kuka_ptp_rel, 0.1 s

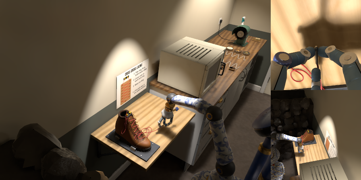R joints 29 25 9 84 -4 65 -143, 540 -201 862, 11 -4 -99, -54 84 -10, 25, tips 0 -9 147, 9 6 147, -35 21 147. Torso joints 329. Base. Camera 121 1125 2038, 38 -75 -54, -87 -48 5

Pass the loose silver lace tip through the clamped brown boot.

PTP_REL {A1 0.48, A2 0.45, A3 -0.26, A4 0.16, A5 -0.21, A6 -0.42, A7 -0.49}
GRIP(10.2)
